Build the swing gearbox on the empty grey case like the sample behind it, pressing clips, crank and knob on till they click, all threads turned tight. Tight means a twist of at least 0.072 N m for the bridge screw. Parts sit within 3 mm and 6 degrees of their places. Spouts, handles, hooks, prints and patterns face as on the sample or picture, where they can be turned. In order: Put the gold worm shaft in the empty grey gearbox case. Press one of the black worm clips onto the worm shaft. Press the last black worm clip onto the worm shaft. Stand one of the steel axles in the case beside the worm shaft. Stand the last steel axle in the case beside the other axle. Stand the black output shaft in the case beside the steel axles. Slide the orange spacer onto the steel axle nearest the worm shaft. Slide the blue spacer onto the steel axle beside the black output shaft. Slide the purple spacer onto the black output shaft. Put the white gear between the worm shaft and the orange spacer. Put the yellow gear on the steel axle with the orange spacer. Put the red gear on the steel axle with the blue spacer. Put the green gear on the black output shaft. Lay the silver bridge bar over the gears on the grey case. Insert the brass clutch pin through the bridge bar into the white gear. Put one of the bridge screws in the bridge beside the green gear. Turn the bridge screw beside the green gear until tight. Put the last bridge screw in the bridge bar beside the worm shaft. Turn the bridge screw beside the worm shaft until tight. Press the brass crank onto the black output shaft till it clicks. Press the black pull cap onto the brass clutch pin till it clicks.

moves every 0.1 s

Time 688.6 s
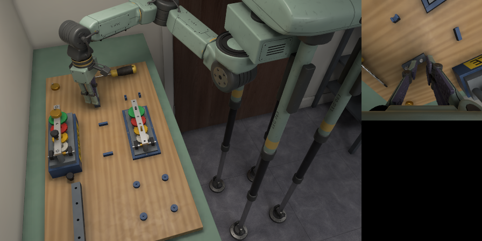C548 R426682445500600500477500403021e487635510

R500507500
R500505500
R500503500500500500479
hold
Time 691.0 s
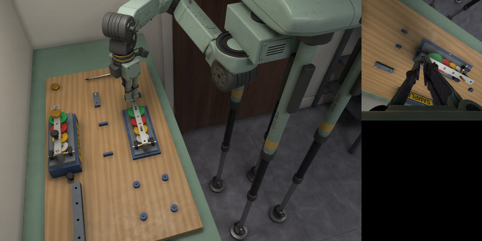C548 R462669433500600501572501430008e497626514

R503503499
hold
hold
hold
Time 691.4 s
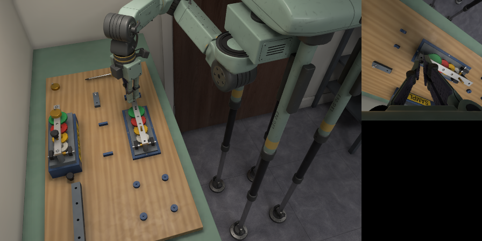C548 R462669433500600500572500431008e497627514

hold
R500501501
R500502501
R500503501
R500505500
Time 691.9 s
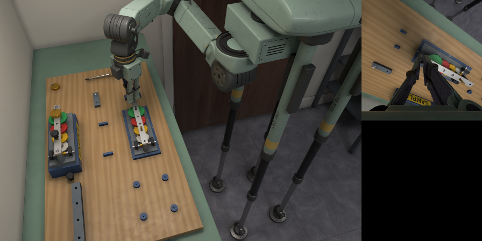C548 R462670433500600500572500431008e497628515

R500505500
R500505500
R500506499
R500500500
hold
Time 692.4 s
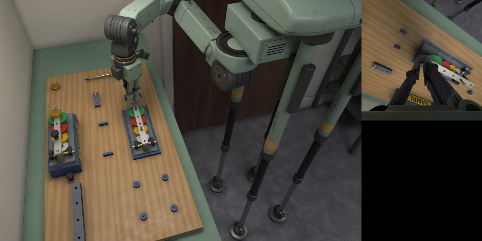C548 R462670433500600500572500431008e497628515

hold
hold
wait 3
R500500501
R499501502
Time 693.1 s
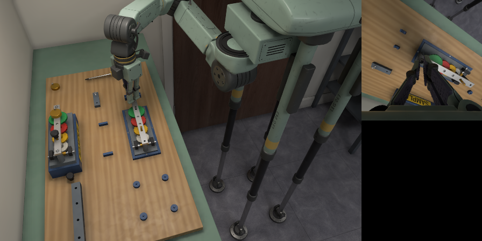C548 R462670434500600500572500431008e497628515

R499501501
R498501499
R499501498
R500501498
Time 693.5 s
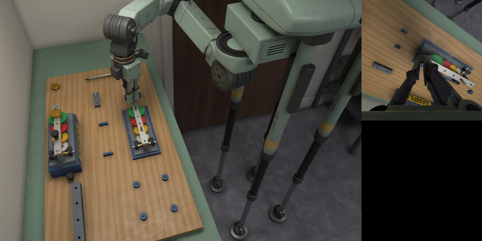C548 R462670433500600500572500431008e497628515

R501501498
R502501499
R502501500
R502501501
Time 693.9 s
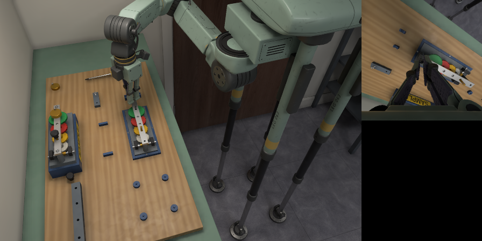C548 R462671433500600500572500431008e497628515

R501500502
R500500502
R499500502
R498500501
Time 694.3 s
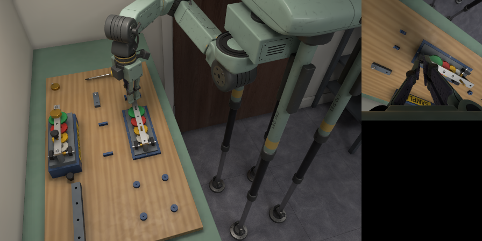C548 R462671434500600500572500431008e497629515

R499501499
R500503498
R500504499
R500504499
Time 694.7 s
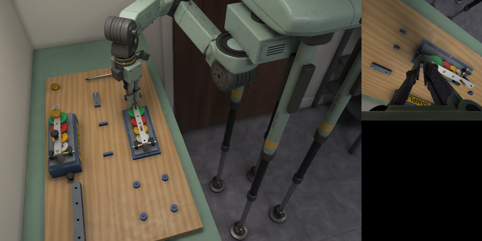C548 R462672433500600500572500431008e497629515

R500503500
hold
hold
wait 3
R499501500
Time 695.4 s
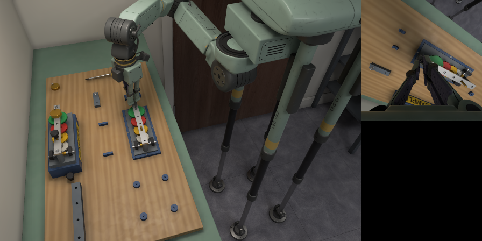C548 R462672433500600500572500431008e497629515

hold
hold
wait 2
R499501502
hold
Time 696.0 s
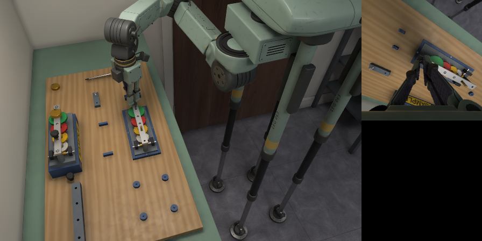C548 R462673433500600500572500431008e497630515

R498501501
R498501500
R499501499
R500501498
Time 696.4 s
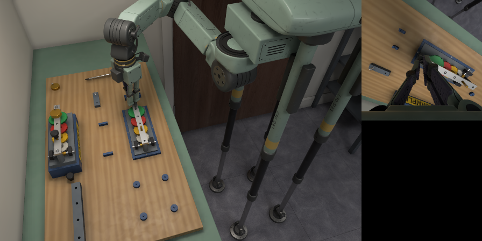C548 R462673433500600500572500431008e496630515

hold
R501500499
R502500500
R502500501
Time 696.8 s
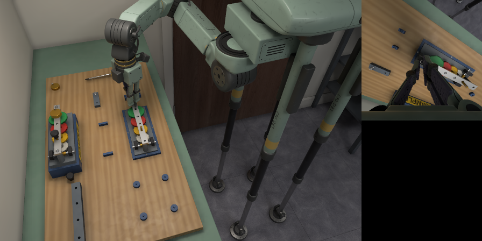C548 R462673433500600500572500431008e496630515

R501500502
R500500502
R499500502
R499501501
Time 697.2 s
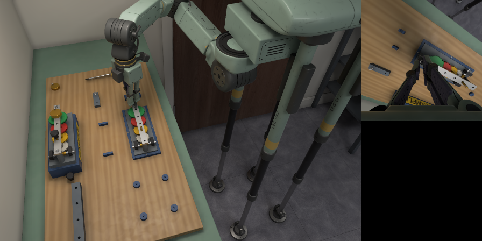C548 R462673433500600500572500431008e497630515

R499502500
hold
R500501500
hold
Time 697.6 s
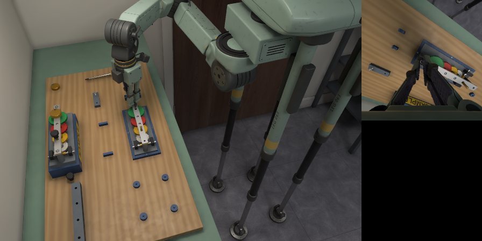C548 R462673433500600500572500431008e497630515

hold
R499501501501523500504
R498501502500546500500e512477500
R499501503500556500500
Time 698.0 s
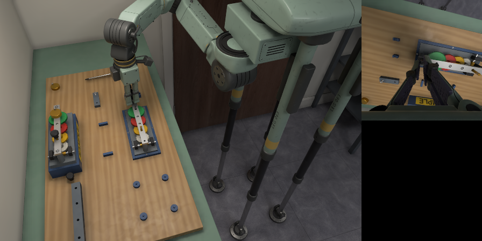C548 R462673434500600500538500407008e499625515

R499501503500556501500
R500501503501557500500e509486500
R501501503500558500500e508490500
R501501503500557500500e504497501
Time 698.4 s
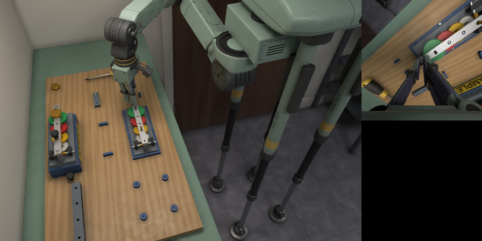C548 R462673435500600500458500409008e503618515

R502501502500557500500e504498501
R502501502500558500500e503500501
R503501501500558500500e502502502
R503501500500558500500e502499501
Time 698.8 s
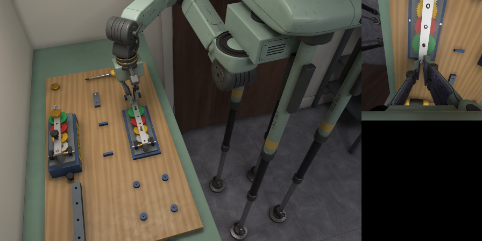C548 R463673436500600500404500471008e505618516

R503501500500556500500e500502500
R503501499500556500500e498505500
R503501499500557500500e500501500
R502501498500558500500e499501500
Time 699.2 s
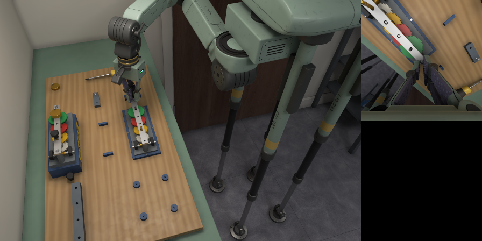C548 R464674436500600500414500551008e505618516

R502501497500558500500e499499499
R501501497500557500500e498499498
R501501497500557500500e498499498
R500501496500558500500e496501498
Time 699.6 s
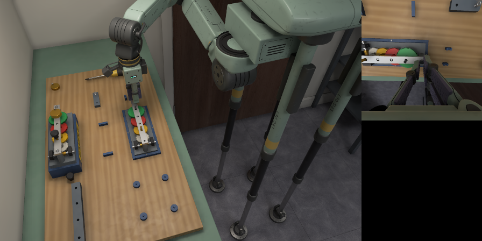C548 R465674435500600500479500598008e505618516

R499501496500558500500e495502498
R499501497500558500500e495502498
R498501497500557500500e498498498
R497501497500558500500e496500498
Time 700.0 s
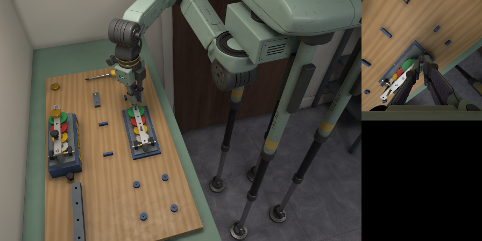C548 R465674434500600500559500581008e504618515

R497501498500558501500e495504498
R497501498500557501500e497500498
R497501499500556500500
R497501500500542500500e506483495
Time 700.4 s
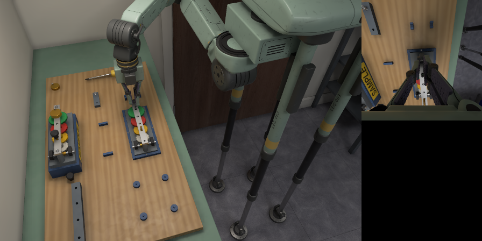C548 R463674433500600500599500515008e503616514

R498501500500528500510e501495497
R499500500500514500506
hold
R500501500
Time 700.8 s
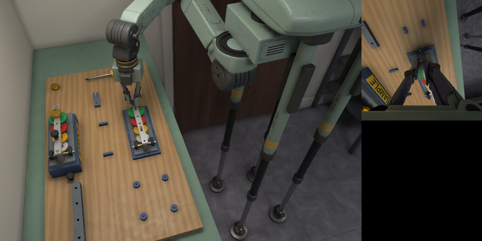C548 R463674433500600500600500496014e504614514

R500500500500496500500
R500497502500475500500e494515504
R501494504500452500500
R501496504500441500500
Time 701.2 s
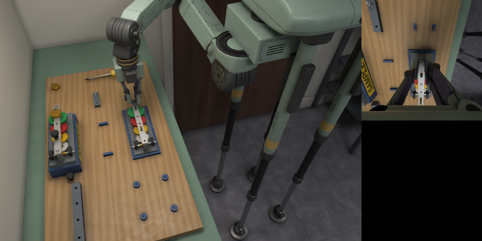C548 R463672434500600500591500540014e502620515

R501499502500439500500
R500500501500437500500e492518501
R500500501501439500500e499502500
R501500501501439500500e499501500
